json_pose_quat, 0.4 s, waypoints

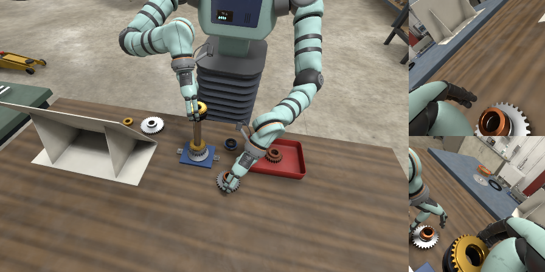R 528 -24 231, -5 17 -98, 97 26 0, 51, tips 14 8 105, 18 72 105, 3 70 105. L 611 122 46, -4 -17 -98, -97 26 0, 81, tips 13 11 103, 18 -89 104, 3 -89 105. Base. Camera 950 115 625, -63 -17 -76, -27 96 1
{"right": {"position": [0.528, -0.024, 0.231], "rotation": [0.070, -0.605, -0.791, -0.053], "gripper": 0.051, "thumb": [0.014, 0.008, 0.105], "index": [0.018, 0.072, 0.105], "middle": [0.003, 0.070, 0.105]}, "left": {"position": [0.611, 0.122, 0.046], "rotation": [0.070, 0.606, -0.790, 0.055], "gripper": 0.081, "thumb": [0.013, 0.011, 0.103], "index": [0.018, -0.089, 0.104], "middle": [0.003, -0.089, 0.105]}, "base": [0.000, 0.000, 0.000]}

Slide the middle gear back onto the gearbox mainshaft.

{"right": {"position": [0.528, -0.025, 0.195], "rotation": [0.079, -0.606, -0.789, -0.061], "gripper": 0.036, "thumb": [0.015, 0.043, 0.096], "index": [0.017, 0.048, 0.101], "middle": [0.003, 0.060, 0.104]}, "left": {"position": [0.608, 0.111, 0.015], "rotation": [0.070, 0.606, -0.790, 0.054], "thumb": [0.013, 0.010, 0.103], "middle": [0.003, -0.090, 0.105]}}
